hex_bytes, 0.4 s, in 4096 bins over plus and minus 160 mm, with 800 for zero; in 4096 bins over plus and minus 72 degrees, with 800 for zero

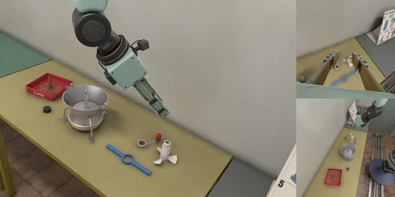R 95 497 716, 60 77 21, 33 0 -94, 55. Camera 714, 7 55 83, 99 -12 0

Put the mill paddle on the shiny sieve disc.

701984B827E5813821AFA
